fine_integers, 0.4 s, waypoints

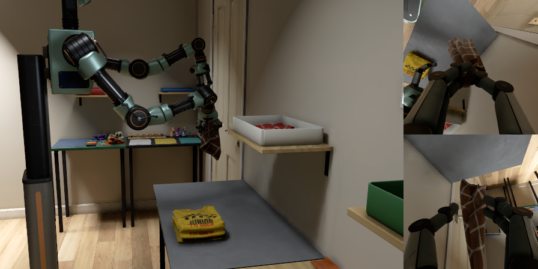R 652 -95 1126, 31 59 -75, -88 47 0, 40, tips 0 -29 145, 12 28 146, -12 28 146. L 702 56 1302, 19 -6 -98, 89 43 14, 0, tips 0 4 145, 12 -6 148, -12 -4 147. Base. Camera -34 -1642 1413, 38 91 -18, 92 -38 1
65155,-9543,112582,-12739,21204,4820,4032,0,-2928,14519,1152,2820,14628,-1152,2808,14636,70164,5563,130215,15791,24903,736,0,0,409,14530,1152,-587,14756,-1151,-395,14717,0,0,0

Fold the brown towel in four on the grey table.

65131,-9564,112566,-12739,21205,4820,4054,0,-2948,14515,1152,2867,14628,-1151,2816,14639,70165,5570,130225,15796,24905,734,0,0,-2117,12948,1151,1679,13508,-1152,1674,13548,-7,-1,-1
